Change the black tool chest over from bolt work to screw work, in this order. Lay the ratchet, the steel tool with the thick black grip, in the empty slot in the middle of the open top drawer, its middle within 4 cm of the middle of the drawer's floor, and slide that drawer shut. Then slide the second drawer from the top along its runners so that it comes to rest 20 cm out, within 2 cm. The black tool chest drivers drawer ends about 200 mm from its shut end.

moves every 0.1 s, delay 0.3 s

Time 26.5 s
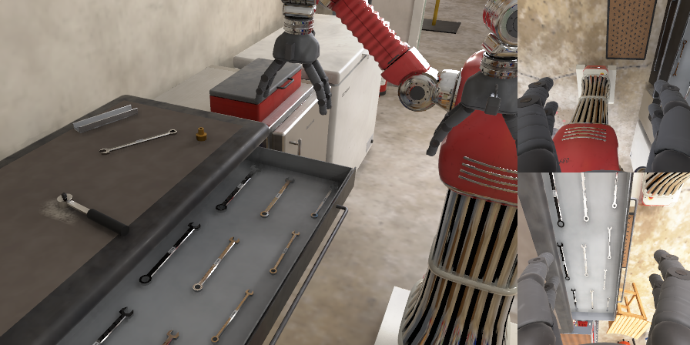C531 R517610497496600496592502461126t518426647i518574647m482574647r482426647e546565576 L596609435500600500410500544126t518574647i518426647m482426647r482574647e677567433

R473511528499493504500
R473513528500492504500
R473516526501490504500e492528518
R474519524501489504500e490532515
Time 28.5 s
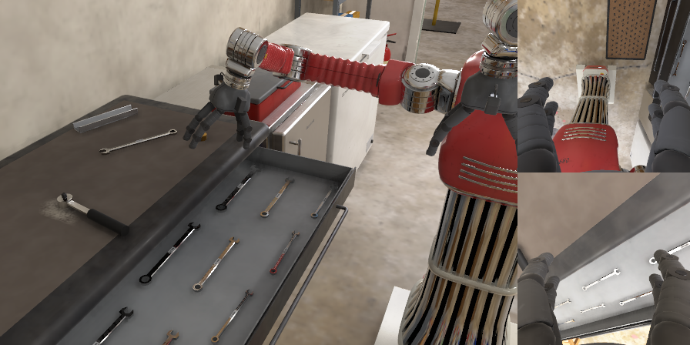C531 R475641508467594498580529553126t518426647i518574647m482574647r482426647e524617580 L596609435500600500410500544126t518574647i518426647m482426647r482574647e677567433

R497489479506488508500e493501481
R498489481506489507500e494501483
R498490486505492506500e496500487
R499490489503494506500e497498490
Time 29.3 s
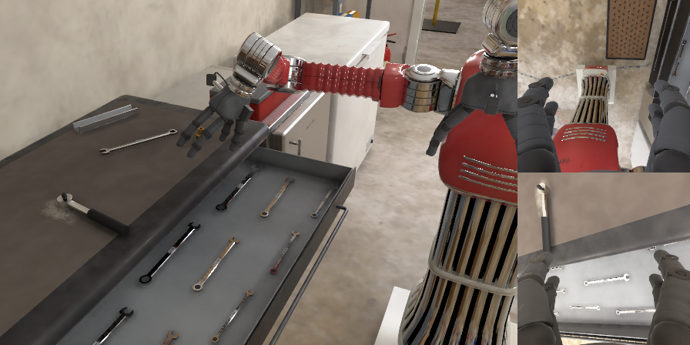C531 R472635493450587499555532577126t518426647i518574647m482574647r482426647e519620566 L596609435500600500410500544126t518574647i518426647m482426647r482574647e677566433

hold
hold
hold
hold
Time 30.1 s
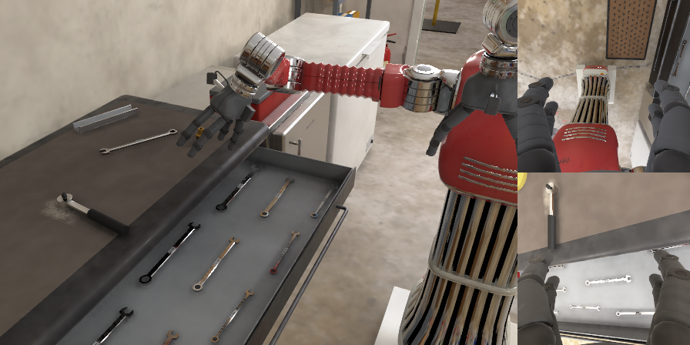C531 R471634492448585499552532579126t518426647i518574647m482574647r482426647e519620564 L596609435500600500410500544126t518574647i518426647m482426647r482574647e676566433

R501498501
hold
R500498500t500501500i500499500m500499500r500501500
R490501494503498503500t500502501i500497501m500497501r500503501
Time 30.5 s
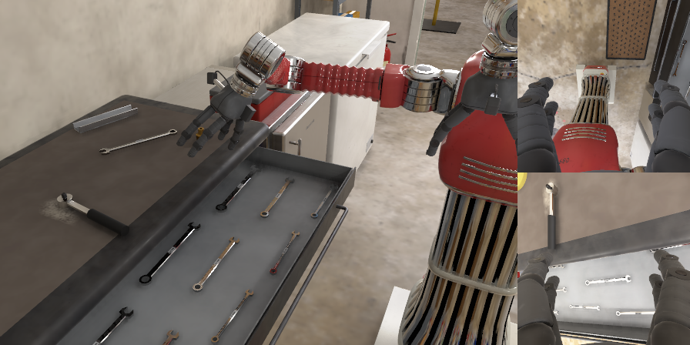C531 R472634492448585499552532579126t518426647i518574647m482574647r482426647e519620564 L596609435500600500410500544126t518574647i518426647m482426647r482574647e676566433

R479505485507495506500t500508503i500489504m500489504r500511504
R469510476510493508500t500502500i500498500m500498500r500502500
R462512471512491510500t500503499i500498499m500498499r500502499
R459512470513490512500
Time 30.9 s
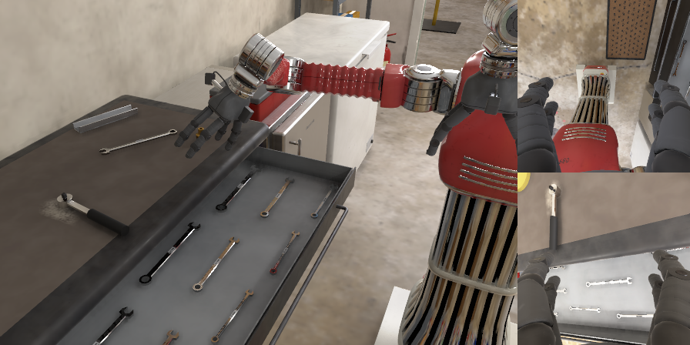C531 R469634490446584501549531581126t518427647i518572647m482572647r482428647e518620563 L596609435500600500410500544126t518574647i518426647m482426647r482574647e676566433

R460511470513491512500t500503499i500498499m500498499r500502499
R459512470513491512500t500503499i500497499m500497499r500503499
R459512469513490512500t500505500i500495500m500495500r500505500
R459512470513490512500t500507500i500493500m500493500r500506500
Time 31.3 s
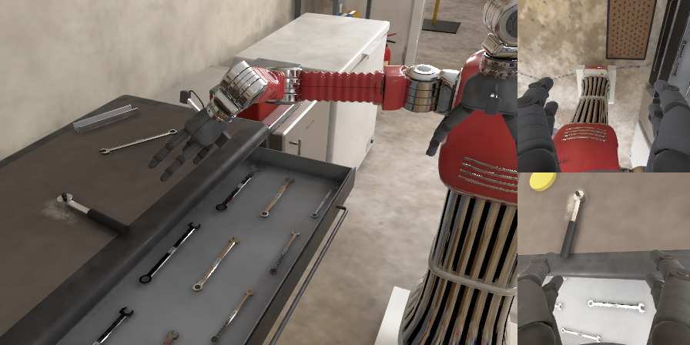C531 R451640477433574508534521592120t518432647i518568647m482568647r482432647e516622545 L596609435500600500410500544126t518574647i518426647m482426647r482574647e677566433

R459511470513490513500t500504500i500496500m500496500
R465509474511492511500t500506500i500496500m500496500r500504500
R472507479508493509500t500501500i500496500m500496500r500504500
R484503488505495506500t500501500i500496500m500496500r500504500
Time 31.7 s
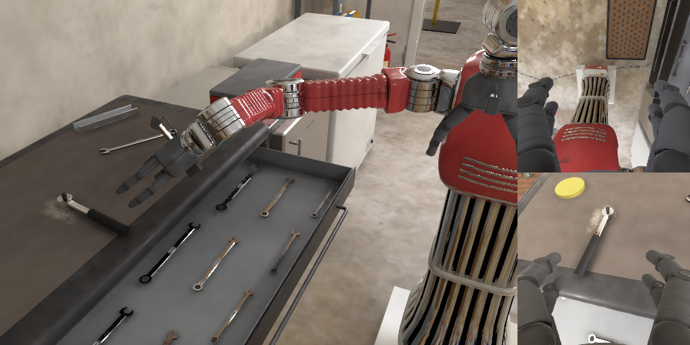C531 R434645464422561511519506598106t518439647i518561647m482561647r482438647e518624529 L596609435500600500410500544126t518574647i518426647m482426647r482574647e677566433

R494500497t500501500i500496500m500496500r500504500
Rt500503500
Rt500501500i500498500m500498500r500502500
R499499501t500499500i500500499m500500499r500500499
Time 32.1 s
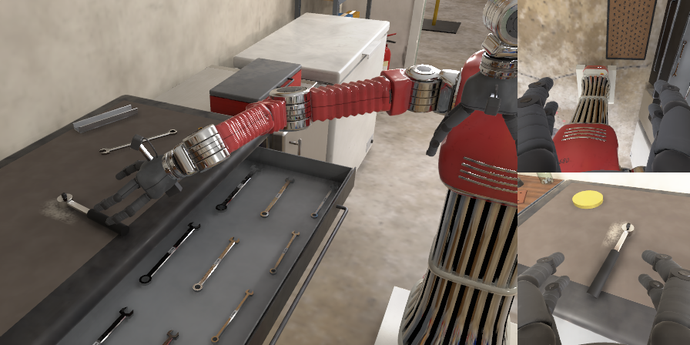C531 R426647458416553511512499599101t518441647i518557647m482557647r482442647e520625520 L596609435500600500410500544126t518574647i518426647m482426647r482574647e677566433

R494504501499500499500t500502500i500499500m500499500r500501500
R487510501499500498500t500508501i500489501m500489501r500511501e503498489
R484517501499500498500t500501500i500499500m500499500r500501500e504499485
R487521501499500498500t500502500i500497500m500497500r500503500
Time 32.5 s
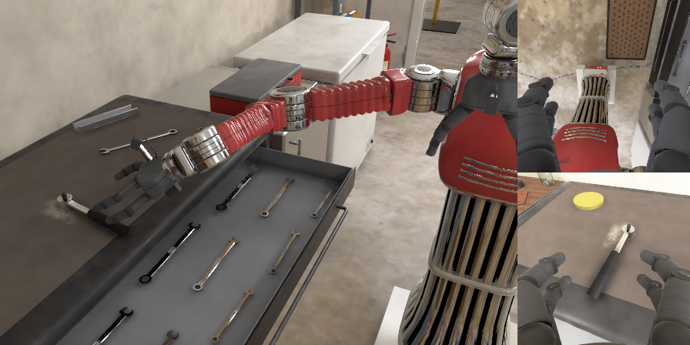C531 R425648458416553510512499599097t518442647i518555647m482555647r482444647e520625521 L596609435500600500410500544126t518574647i518426647m482426647r482574647e677566433

R494522504499500498500t500502499i500499499m500499499r500501499
R500518507499499498500i500497500m500497500r500503500
R504510513499498498500t500504500i500495500m500495500r500505500
R507503517500497497500t500504500i500496500m500496500r500505500
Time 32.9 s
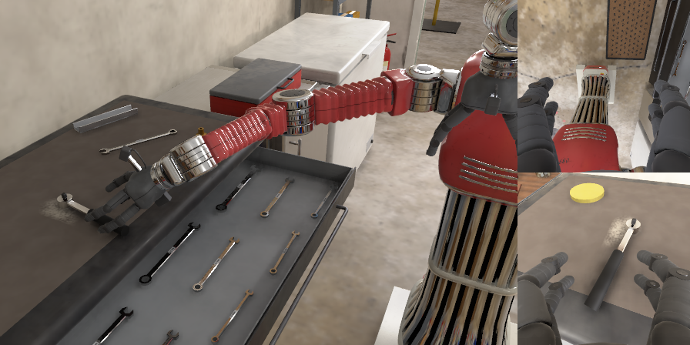C531 R420657459418556510512500599088t518447647i518551647m482551647r482449647e521626515 L596609435500600500410500544126t518574647i518426647m482426647r482574647e677566433

R507498520500497496500t500504500i500495500m500495500r500505500
R506498520499497496500t500504500i500495500m500495500r500505500
R505499521499497496500t500503500i500495500m500495500r500501500
R503499521500497496500t500504500i500495500m500495500r500501500
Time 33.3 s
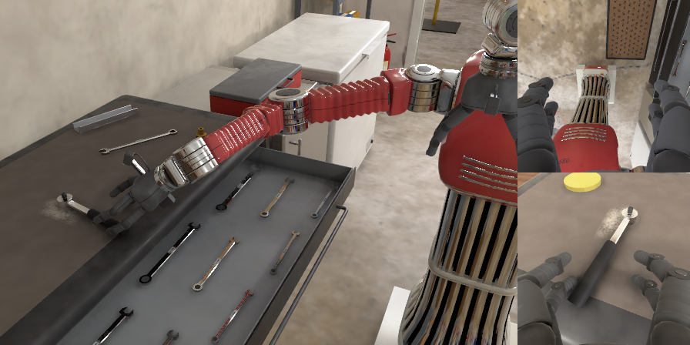C531 R421660463419559507509500600079t518451647i518547647m482547647r482453647e519628523 L596609435500600500410500544126t518574647i518426647m482426647r482574647e677566433

R502498522500497496500t500506500i500495500m500495500r500501500
R501498521500497496500t500504500i500495500m500495500r500501500
R500498521500497496500t500505500i500495500m500495500r500501500
R500499521500497496500t500505500i500495500m500495500
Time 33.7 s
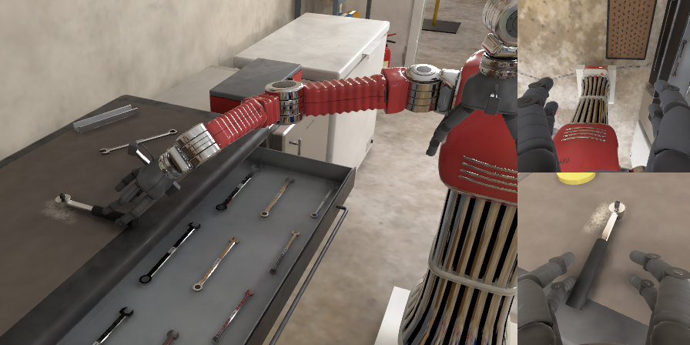C531 R423660472423564503504501600068t518457646i518541647m482541647r482452647e517627537 L596609435500600500410500544126t518574647i518426647m482426647r482574647e677566433

R499499521500497496500t500505500i500495500m500495500r500501500
R498499519500497496500t500505500i500495500m500495500r500501500
R498498512t500505500r500501500
R500498505t500501500r500503501
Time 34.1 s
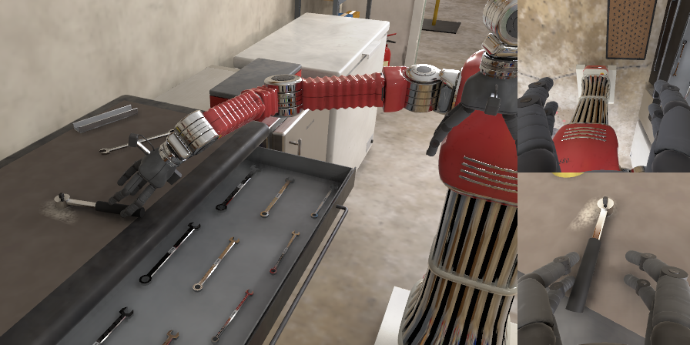C531 R423660480426568499500501600056t518463647i518535647m482535647r482450646e517626546 L596609435500600500410500544126t518574647i518426647m482426647r482574647e677566433

Rt500508498i500487497m500487497r500516500
Rt500518495i500473491m500473491r500533496
Rt500527490i500462483m500462483r500546489
Rt500495502i500510503m500510503r500501501
